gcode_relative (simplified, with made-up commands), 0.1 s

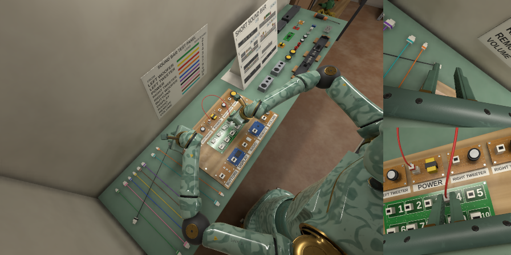R 626 -54 69, 51 8 -86, 16 -99 0, 11. L 726 260 120, 66 10 -74, 44 -86 28, 29. Base. Camera 357 392 869, 40 -28 -87, -66 -75 -6

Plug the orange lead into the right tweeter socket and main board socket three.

T1 G91 G1 X0.0 Y0.0 Z0.0 A0.0 B0.0 C0.0 S0.3
T2 G91 G1 X2.3 Y11.8 Z-13.6 A3.4 B-2.1 C-2.1 S29.2
